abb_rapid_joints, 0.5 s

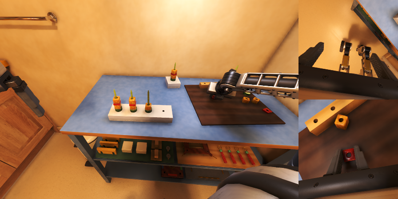R joints 76 93 -98 103 -135 55 80, 405 -588 845, 40 -47 -79, -76 -65 0, 28. L joints 110 44 -87 107 -71 102 -115, 397 169 1054, 0 0 -100, 0 -100 0, 110. Torso joints 367. Camera 116 -38 1248, 68 -34 -65, -44 -90 0
T_ROB_R: MoveAbsJ [76.3,92.7,-98.1,102.7,-135.0,55.1,80.0], vmax, fine, tool0;
T_ROB_R: g_MoveTo 27.7;
T_ROB_L: MoveAbsJ [109.7,44.5,-86.8,107.4,-71.2,101.7,-114.7], vmax, fine, tool0;
T_ROB_L: g_MoveTo 110.0;
Set_torso [366.6];

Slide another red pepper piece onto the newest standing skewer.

T_ROB_R: MoveAbsJ [78.9,93.1,-93.1,111.0,-133.2,65.3,79.9], vmax, fine, tool0;
T_ROB_R: g_MoveTo 27.1;
